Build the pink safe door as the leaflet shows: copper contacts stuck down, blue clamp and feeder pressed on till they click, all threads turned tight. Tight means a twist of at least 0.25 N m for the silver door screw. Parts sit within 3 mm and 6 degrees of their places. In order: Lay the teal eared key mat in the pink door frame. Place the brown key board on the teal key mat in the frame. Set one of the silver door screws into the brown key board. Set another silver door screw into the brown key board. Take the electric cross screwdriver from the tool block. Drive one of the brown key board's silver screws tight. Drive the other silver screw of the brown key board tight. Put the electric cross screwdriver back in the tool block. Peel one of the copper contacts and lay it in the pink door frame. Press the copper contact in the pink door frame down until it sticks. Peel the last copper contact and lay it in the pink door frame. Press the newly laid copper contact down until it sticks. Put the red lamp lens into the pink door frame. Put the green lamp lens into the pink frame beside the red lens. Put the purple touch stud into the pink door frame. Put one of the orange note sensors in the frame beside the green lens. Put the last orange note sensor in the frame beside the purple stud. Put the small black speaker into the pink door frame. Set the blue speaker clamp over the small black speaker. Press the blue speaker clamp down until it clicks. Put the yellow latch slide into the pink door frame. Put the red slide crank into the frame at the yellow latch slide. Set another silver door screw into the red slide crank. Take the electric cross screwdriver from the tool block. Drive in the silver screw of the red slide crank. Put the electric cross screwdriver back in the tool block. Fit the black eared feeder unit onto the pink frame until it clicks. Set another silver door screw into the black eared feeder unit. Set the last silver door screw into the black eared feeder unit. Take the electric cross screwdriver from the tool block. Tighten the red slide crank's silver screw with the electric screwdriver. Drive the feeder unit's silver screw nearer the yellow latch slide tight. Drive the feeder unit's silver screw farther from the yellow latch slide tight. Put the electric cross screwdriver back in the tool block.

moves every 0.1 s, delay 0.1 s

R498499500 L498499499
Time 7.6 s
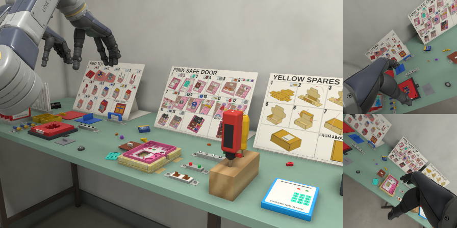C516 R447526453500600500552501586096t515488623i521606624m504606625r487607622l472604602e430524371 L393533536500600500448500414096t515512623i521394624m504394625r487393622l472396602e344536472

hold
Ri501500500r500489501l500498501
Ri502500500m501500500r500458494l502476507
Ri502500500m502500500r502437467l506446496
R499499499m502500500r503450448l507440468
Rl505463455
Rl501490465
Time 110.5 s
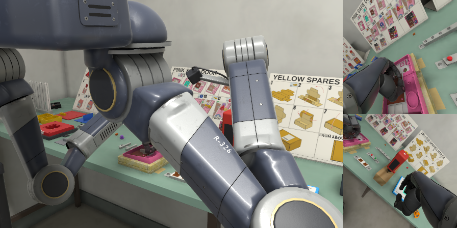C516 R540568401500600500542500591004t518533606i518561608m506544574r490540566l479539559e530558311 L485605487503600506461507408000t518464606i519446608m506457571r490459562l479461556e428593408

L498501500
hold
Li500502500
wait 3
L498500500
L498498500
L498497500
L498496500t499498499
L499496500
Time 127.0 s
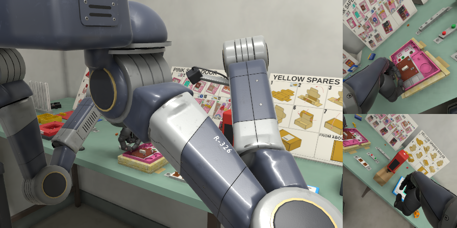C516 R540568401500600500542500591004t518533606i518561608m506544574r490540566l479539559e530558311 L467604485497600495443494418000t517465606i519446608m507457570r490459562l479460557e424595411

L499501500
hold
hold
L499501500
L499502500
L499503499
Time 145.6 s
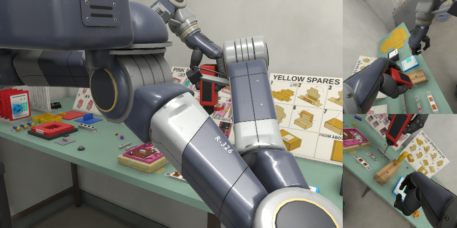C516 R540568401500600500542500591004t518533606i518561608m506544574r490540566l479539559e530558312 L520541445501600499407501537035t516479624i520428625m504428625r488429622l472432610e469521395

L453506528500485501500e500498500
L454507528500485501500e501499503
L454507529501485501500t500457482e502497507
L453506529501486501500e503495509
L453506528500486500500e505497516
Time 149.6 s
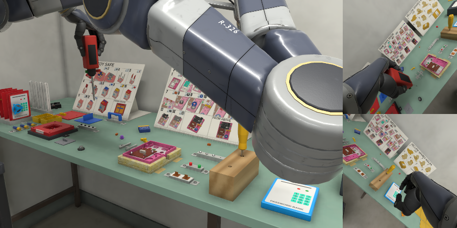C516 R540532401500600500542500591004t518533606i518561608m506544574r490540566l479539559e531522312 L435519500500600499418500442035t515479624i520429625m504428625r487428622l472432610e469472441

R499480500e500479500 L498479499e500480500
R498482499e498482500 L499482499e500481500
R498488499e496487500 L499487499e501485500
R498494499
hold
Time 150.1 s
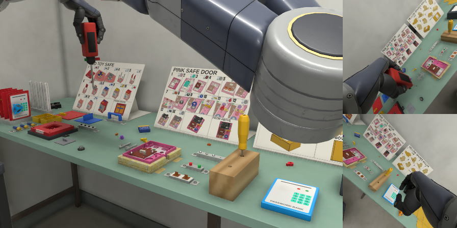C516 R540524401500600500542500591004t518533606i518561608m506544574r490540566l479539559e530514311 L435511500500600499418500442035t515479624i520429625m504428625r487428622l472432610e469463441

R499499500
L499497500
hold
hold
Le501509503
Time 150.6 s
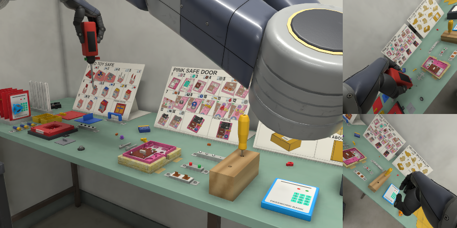C516 R540524401500600500542500591004t518533606i518561608m506544574r490540566l479539559e530514311 L435511500500600499418500442035t515479624i520429625m504428625r487428622l472432610e469463441

Le502518506
L498499500e502521507
Le501515505
hold
hold
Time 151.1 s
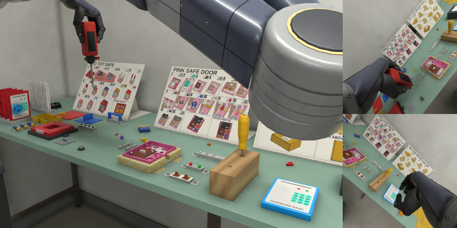C516 R540524402500600500542500591004t518533606i518561608m506544574r490540566l479539559e530514311 L435511500500600499418499442035t515479624i520429625m504428625r487428622l472432610e470471443

hold
B496500500
B485502500
B472503500
B466504499
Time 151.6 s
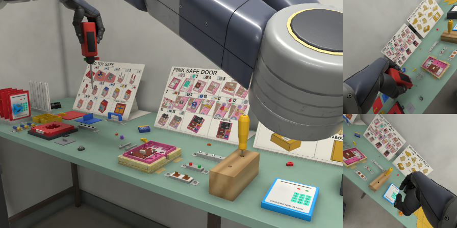C516 R537525398499600499542501591004t518533606i518561608m506544574r490540566l479539559e526514306 L432512497499600499418499443035t515479624i520429625m504428625r487428622l472432610e465471439

B472503499
B486502500
hold
hold
hold
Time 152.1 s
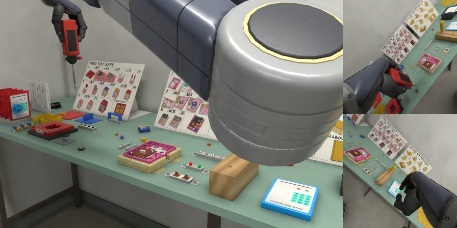C516 R530524390500600500542500591004t518533606i518561608m506544574r490540566l479539559e521514301 L425510488500600500418500442035t515479624i520429625m504428625r487428622l472432610e460471433

hold
hold
hold
hold
hold
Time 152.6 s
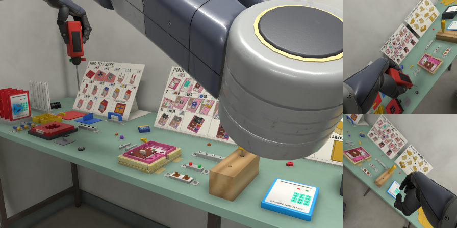C516 R531524390500600500542500591004t518533606i518561608m506544574r490540566l479539559e521514301 L425510489500600500418500442035t515479624i520429625m504428625r487428622l472432610e461471433

hold
R494504510 L509509499500502500500e502494489
R486507519 L517519495500503500500e503485477
R481511528 L525528493500505500500t504458482i500524492r501509497e505490472
R479514534500499500500 L531534493500506500500e506506474
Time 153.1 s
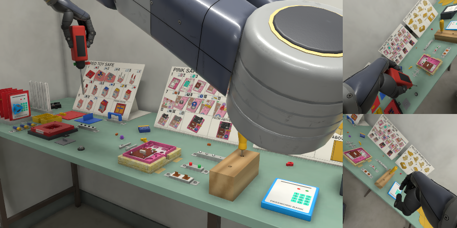C516 R528526397500600500542500591004t518533606i518561608m506544574r490540566l479539559e527514308 L432517489500600499416499445035t515479624i520429625m504428625r487428622l472432610e462467425

R479516538 L535538495500506500500e506516476
R479516539 L536539496500506500500e505522478
R477515539501499499500 L535539495500507500500m500513495r501507498e504528480
R477515538 L534538493500507500500
R477515537500499500500 L534537493500506500500
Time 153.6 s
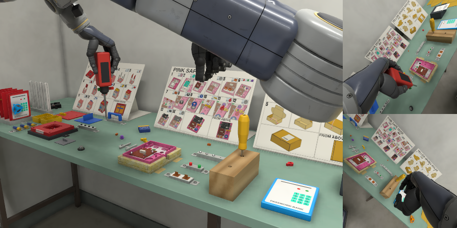C516 R516536420500600500540500591004t518533606i518561608m506544574r490540566l479539559e540515332 L453541486499600498410498457035t516479624i521429625m504429625r488429621l472432610e465480413

R477515537 L533536494500506499500
R478515538 L529535495500506499500t501457483e499517493
R479515536501499500500 L523532496500505500500e499514495
R484511526 L513521498e499510498
R489506515 L503509499
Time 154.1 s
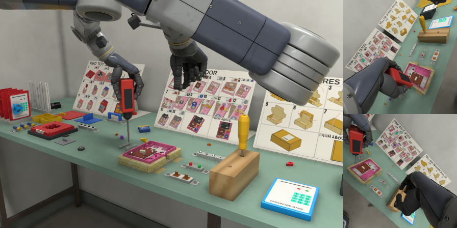C516 R506545439500600499539501592004t518533606i518561608m506544574r490540566l479539559e541517356 L468559483499600497406498466035t516479624i521429625m504429625r488429621l472432610e464489409

hold
L498499498
R499499499
hold
hold
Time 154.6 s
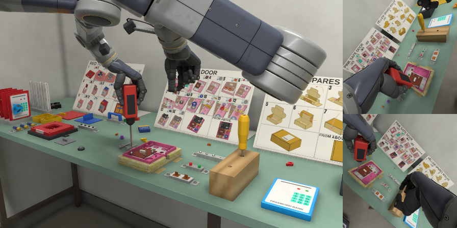C516 R505545441500600500539500592004t518533606i518561608m506544574r490540566l479539559e541518357 L468560483499600498406498466035t516479624i521429625m504429625r488429621l472432610e464489409

L498500500
L498502499
L498503498
L499502498
hold
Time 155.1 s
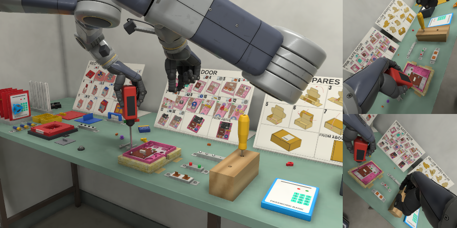C516 R505545441500600500539500592004t518533606i518561608m506544574r490540566l479539559e541518357 L468561483499600498406498466035t516479624i521429625m504429625r488429621l472432610e464490409

L499499499
Lt500457482
hold
hold
L498499499499500500500
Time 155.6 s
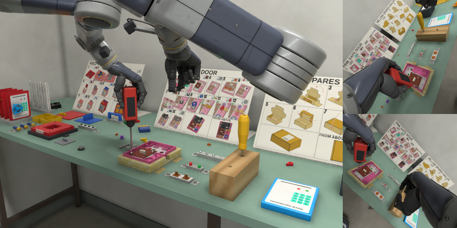C516 R505545441500600500539500592004t518533606i518561608m506544574r490540566l479539559e541518357 L468561483499600498406498466035t515479624i521429625m504429625r488429621l472432610e464490408

L499500499
hold
hold
hold
L499500500501501501500
L499501500
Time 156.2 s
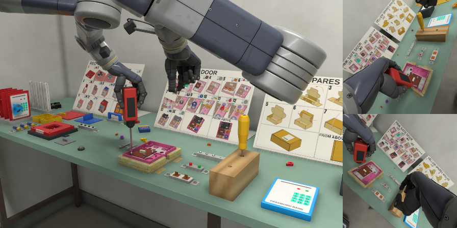C516 R505545441500600500539500592004t518533606i518561608m506544574r490540566l479539559e541518357 L468562483499600497406498466035t515479624i521429625m504428625r488429621l472432610e464491409

L498500500
L497499500
L497499499
L497499498
L499499497
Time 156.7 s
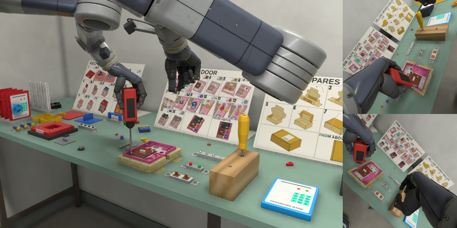C516 R505545441500600500539500592004t518533606i518561608m506544574r490540566l479539559e541518357 L467562483498600498406497466035t515479624i521429625m504428625r488429621l472432610e464491409

L500500497
L500500499
L500499501
L499499502
hold
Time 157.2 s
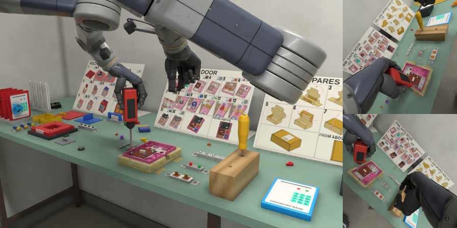C516 R505545441500600500539500592004t518533606i518561608m506544574r490540566l479539559e541518357 L468563482498600498406497466035t515479624i521429625m504429625r488429621l472432610e464491408

L497499501
L497499500
L497500498
hold
L499500498
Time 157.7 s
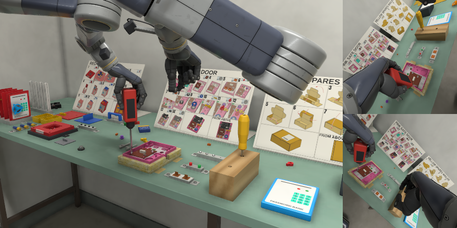C516 R505545441500600500539500592004t518533606i518561608m506544574r490540566l479539559e541518357 L467563483498600498406497466035t515479624i521429625m504429625r488429621l472432610e464492408

hold
L499501499
L499501500
L499502500
L498502500
L498503500e500499504
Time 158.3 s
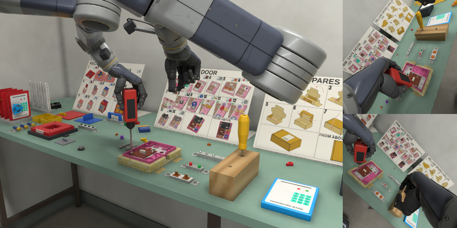C516 R505545441500600500539500592004t518533606i518561608m506544574r490540566l479539559e541518357 L468563482498600498406498466035t515479624i521429625m504429625r488429621l472432610e464492408

L498505500
L498505499
L497505499
Lt502457482m501513496r500506499
hold
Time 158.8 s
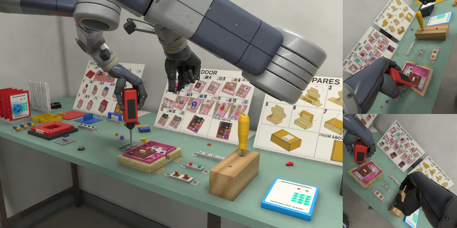C516 R505545441500600500539500592004t518533606i518561608m506544574r490540566l479539559e541518357 L468563483498600498406498466035t516479624i521429625m504429625r488429621l472432610e464491409

L498506499
hold
Lt498457482i500525492
hold
hold
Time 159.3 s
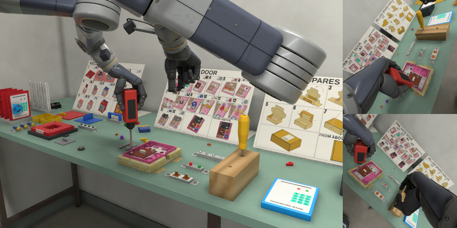C516 R505545441500600500539500592004t518533606i518561608m506544574r490540566l479539559e541518357 L468563483498600498406498465035t518479624i521428625m504429625r488431621l472432610e464492408

hold
hold
Lt496457482i499525492r501505499
hold
hold
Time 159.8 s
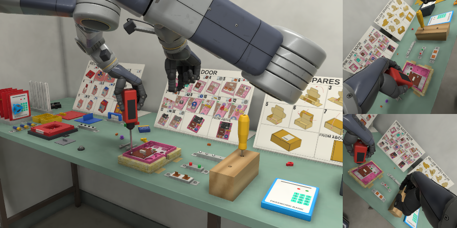C516 R505545441500600500539500592004t518533606i518561608m506544574r490540566l479539559e541518357 L468564483498600498406498465035t518479624i521428625m504430625r488431621l472432610e464492408

hold
hold
L498505499
Lt495457482
L498505499
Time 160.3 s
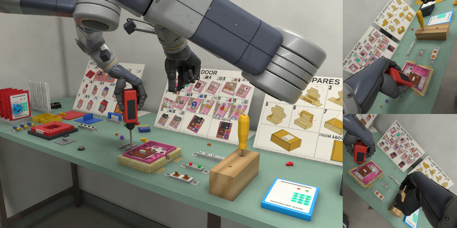C516 R505545441500600500539500592004t518533606i518561608m506544574r490540566l479539559e541518357 L468564483498600498406498466035t513479624i521429625m504428625r488428621l472432610e464492409

hold
Lt503458483i499523493r500508498
hold
L497505499
hold
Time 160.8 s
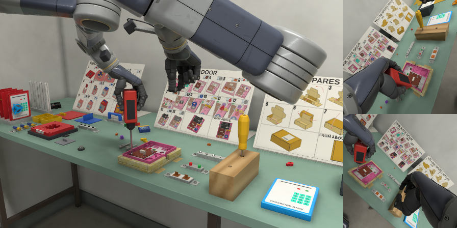C516 R505545441500600500539500592004t518533606i518561608m506544574r490540566l479539559e541518357 L468564482498600498406498466035t511479624i521430625m504428625r488427622l472432610e464492409

Lt505457483r501508498
hold
hold
hold
Lt505457483r500507498
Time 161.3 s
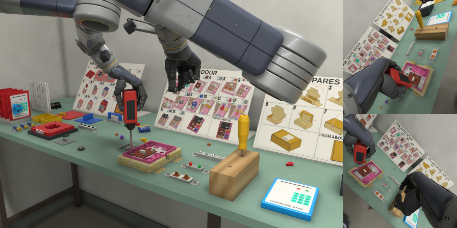C516 R505545441500600500539500592004t518533606i518561608m506544574r490540566l479539559e541518357 L468564482498600498406498466035t513479624i521429625m504428625r488428621l472432610e464492409

hold
L498505499i500525492r500505499
hold
Lt495458482i500527491r500503500
hold
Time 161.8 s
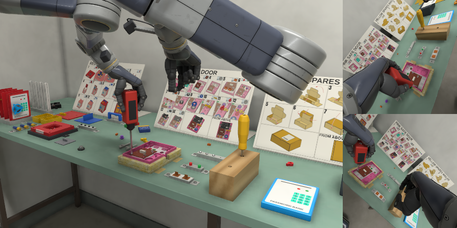C516 R505545441500600500539500592004t518533606i518561608m506544574r490540566l479539559e541518357 L468564483498600498406498465034t524478624i520427625m504431624r488433620l472432610e464492409

Lt489459483m501509497r500502500
hold
Lt486459483i502529491r500502500
hold
L498504498499502501500t485459482r500503500
L498504498499500501500
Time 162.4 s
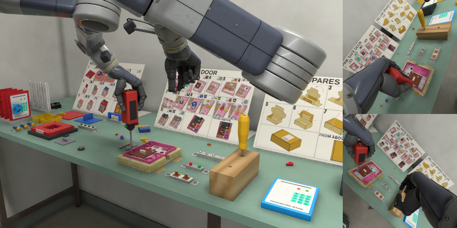C516 R505545441500600500539500592004t518533606i518561608m506544574r490540566l479539559e541518357 L468564483499600498407498463033t525478624i520427625m503431624r488435621l472432610e464492408

L499502498499497501500
L499501498499494500500
L499499499500492500500i500528491r500505499
L499497499500492501500e500493494
L499496499499491501500
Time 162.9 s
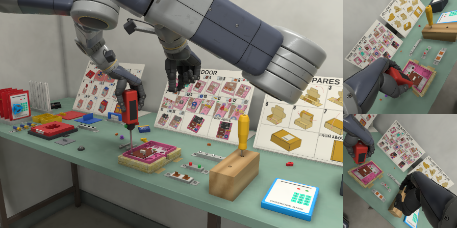C516 R505545441500600500539500592004t518533606i518561608m506544574r490540566l479539559e541517357 L468564483498600498413498450035t519478624i520427625m503429625r487432622l472432610e464490404

L499496500499490500500t490458482m502511496r501508497
L499496500500490500500
L498497500500489500500i501526492
L499497499500489500500e500490493
L499498500500488500500t497458483i500523493m500512497r501510497
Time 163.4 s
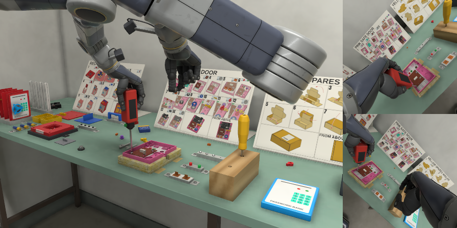C516 R505545441500600500539500592004t518533606i518561608m506544574r490540566l479539559e541518357 L468563483499600498426498432035t511480624i522430625m505429625r488428622l472432610e463486399

L499498500500488500500
L498498500500488500500t501457483i498520493r500511497
L499498500500488501500t504457483
L499498500499487501500
L499498501500487500500t507457483i499520493r500512496e500485497
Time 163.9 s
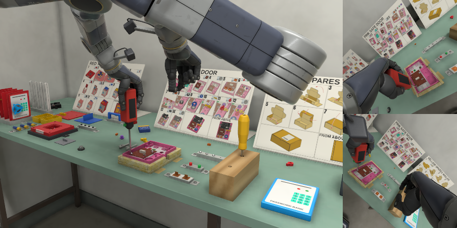C516 R505545441500600500539500592004t518533606i518561608m506544574r490540566l479539559e541518358 L468563483500600497447497415035t507480624i521431625m504428626r488426622l472432610e463482395

L499498501500487500500
L499498500500488500500t508457483
L499498500500491500500t508457483r500510497
L498498500501495500500
L498498500t508457483
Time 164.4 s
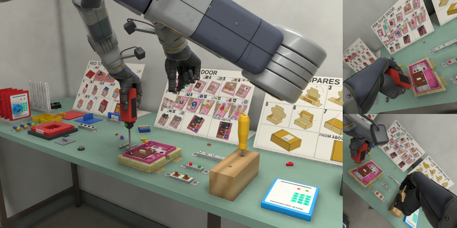C516 R505545441500600500539500592004t518533606i518561608m506544574r490540566l479539559e541517357 L468563484500600498461498408035t510480624i521430625m504428626r488427621l472432610e462476394

L498499499500499500500
hold
hold
R512499497 L498495500
R526499495 L498490500t506457483i499522493
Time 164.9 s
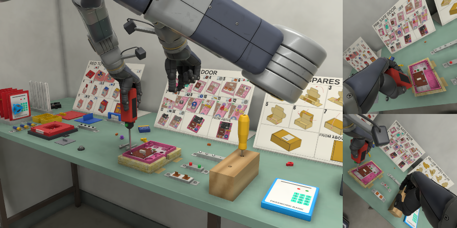C516 R507545441500600500539500592004t518533606i518561608m506544574r490540566l479539559e541517355 L468562484500600497462498407035t512480624i521430625m504429625r488428621l472432610e462475394

R532499494 L500483499500502500500e499493497
R529500494 L502478499500505500500e498498495
R517500495 L506483500500510500500
R504499498 L509493501500515500500t506456482
L511498502500518500500
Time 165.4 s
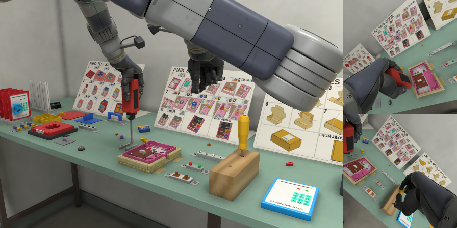C516 R519545438500600500539500592004t518533606i518561608m506544574r490540566l479539559e542517346 L472555484500600497446497416035t514480624i520429625m504429625r488429621l472432610e462475393

L510500502500518500500
L511500501500518499500
L511499500500518499500
R499499499 L511499500500518500500
L511499500500518500500e503505516
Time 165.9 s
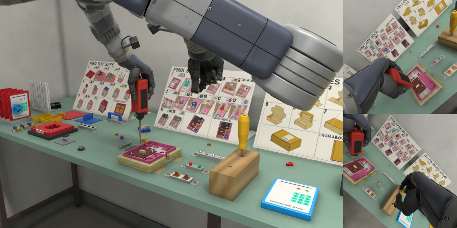C516 R519545438500600500539500592004t518533606i518561608m506544574r490540566l479539559e542517346 L478555484499600497423497436035t515480624i520429625m504429625r488429621l472432610e464480399

L511500501500518500500e503504518
L511500501500518500500e502503518
L510503501500517499500e501505517
L508505500500514499500e501505514
L504506499500508500500
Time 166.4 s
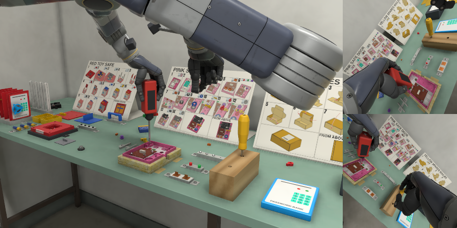C516 R519545439500600500539500592004t518533606i518561608m506544574r490540566l479539559e542517346 L485558485498600498407497464035t515480624i520429625m504429625r488429621l472432610e465482408

R498499499 L500504500
L499501500
hold
hold
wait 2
L498500499499500499500
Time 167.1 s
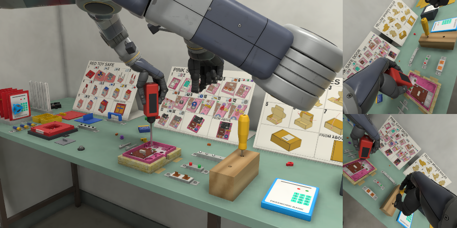C516 R519545439500600500539500592004t518533606i518561608m506544574r490540566l479539559e542517346 L485559485498600498406497466035t515480624i520429625m504429625r488429621l472432610e465483408

L498502499498500499500
L499504500498500499500
L499504500
hold
hold
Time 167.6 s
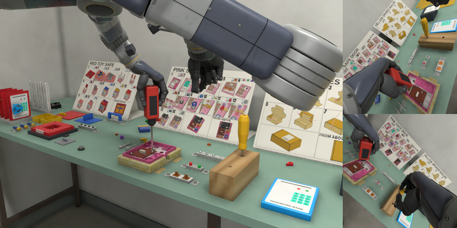C516 R519545439500600500539500592004t518533606i518561608m506544574r490540566l479539559e542517346 L485561485499600495406498466035t515480624i520429625m504429625r488429621l472432610e465484410

hold
Lt503457483i500524493r501508498
hold
L499501501499500500500
L499502501
L498502500
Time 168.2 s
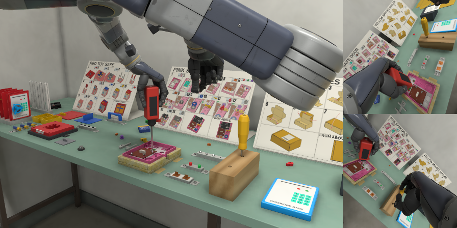C516 R519545439500600500539500592004t518533606i518561608m506544574r490540566l479539559e542517346 L485562485499600494406497466035t515480624i521429626m504429625r488429621l472432610e465485411

L497500500
L497499499
L497499498
L499499497
L500499498500499500500
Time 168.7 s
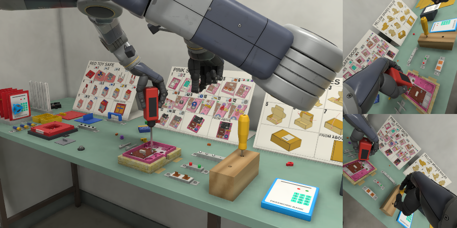C516 R519545439500600500539500592004t518533606i518561608m506544574r490540566l479539559e542517346 L485562485499600494406497466035t515480624i521429626m504429625r488429621l472432610e465485410

L500499499
L500499500
L500500502
hold
L497500501
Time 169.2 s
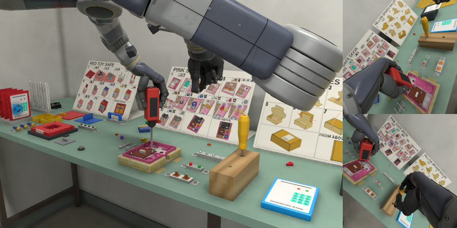C516 R519545438500600500539500592004t518533606i518561608m506544574r490540566l479539559e542517346 L486562485499600494406497465035t515480624i521429626m504429625r488429621l472432610e465485411

L496500500
L496500499
L498501498
hold
L499501498
